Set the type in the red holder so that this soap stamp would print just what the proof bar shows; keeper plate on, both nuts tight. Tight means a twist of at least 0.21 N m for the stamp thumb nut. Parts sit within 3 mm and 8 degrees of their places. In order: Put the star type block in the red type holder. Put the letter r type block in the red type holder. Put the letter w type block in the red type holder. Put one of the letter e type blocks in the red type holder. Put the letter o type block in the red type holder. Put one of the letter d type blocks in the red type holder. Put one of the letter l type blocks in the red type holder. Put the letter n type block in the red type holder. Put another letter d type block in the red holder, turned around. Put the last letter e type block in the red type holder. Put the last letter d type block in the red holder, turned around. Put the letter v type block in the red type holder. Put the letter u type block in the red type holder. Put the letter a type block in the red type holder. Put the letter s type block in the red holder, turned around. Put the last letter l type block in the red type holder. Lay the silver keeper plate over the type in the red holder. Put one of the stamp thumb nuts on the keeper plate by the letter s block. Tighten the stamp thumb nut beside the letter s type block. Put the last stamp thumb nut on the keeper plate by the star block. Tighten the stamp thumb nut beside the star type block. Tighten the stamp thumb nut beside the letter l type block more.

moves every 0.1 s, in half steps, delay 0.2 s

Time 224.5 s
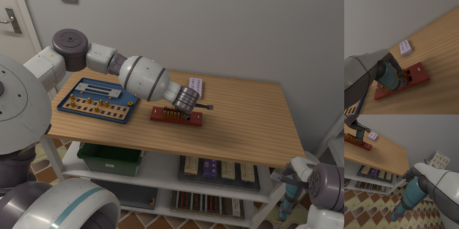C544 R588649333499600500543500590119t521487652i530630654m506630655e557673232 L527693455501599514499514401001t522457652i525427655m509445579e417611443

hold
L499504498
hold
hold
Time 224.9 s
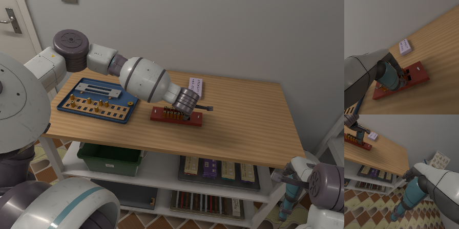C544 R588649333499600500543500590119t521487652i530630654m506630655e557673231 L527695455501599514499514401001t522457652i525427655m509445579e417611443

Lt502489497i501513496
Lt501496499i501504499
Lt500501500i501500500
Li501500500
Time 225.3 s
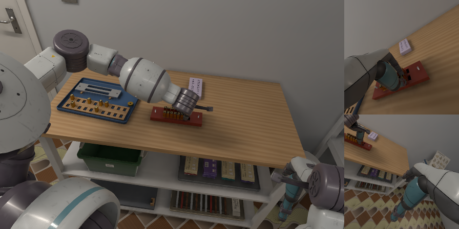C544 R588649333499600500543500590119t521487652i530630654m506630655e557673231 L527695455501599514499514401001t522457652i524427655m509445579e417612443

Lt500501500i500500499
Li499499500
Lt500501500
Li500499500
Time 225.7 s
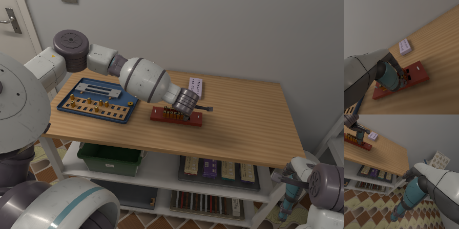C544 R588649333499600500543500590119t521487652i530630654m506630655e557673231 L527695455501599514498514401004t522459653i525425655m509445579e417612443

hold
L500494500t500499500
L500486500
L500476500
